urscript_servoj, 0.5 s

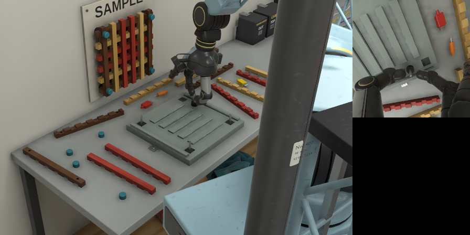R joints 37 49 29 101 -24 35 8, 723 -155 889, 5 12 -99, 99 -10 4, 22, tips 0 -24 158, 30 124 157, 0 21 160, -30 124 157. Torso joints 558. Camera -377 513 1676, 73 -40 -56, -47 -88 2
servoj([0.6484, 0.8495, 0.4993, 1.7706, -0.4194, 0.6114, 0.1434])
rq_move(218)
set_thumb([0.000, -0.024, 0.158])
set_index([0.030, 0.124, 0.157])
set_middle([0.000, 0.021, 0.160])
set_ring([-0.030, 0.124, 0.157])
set_torso([0.558])

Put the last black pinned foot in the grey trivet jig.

servoj([0.5267, 0.8192, 0.3947, 1.7756, -0.4923, 0.6163, 0.2430])
